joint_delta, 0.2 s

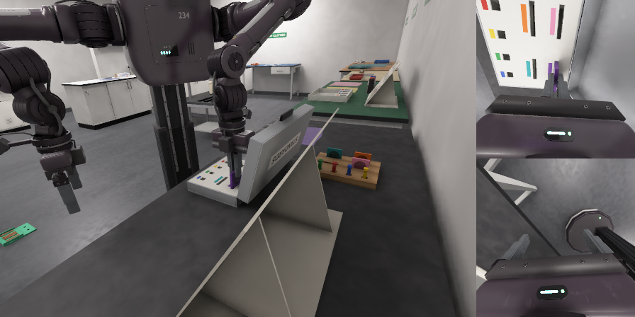R joints 98 83 -119 119 -71 -10 34, 348 -364 93, 0 0 -100, -100 0 0, 110. L joints 99 10 -123 95 -58 6 112, 440 23 78, 0 0 -100, 88 47 1, 6. Torso joints 794. Base. Camera 959 -244 388, -80 43 -42, 49 87 -5

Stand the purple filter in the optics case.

R500500500499500500499500 L497498499496502500498494 B500500500
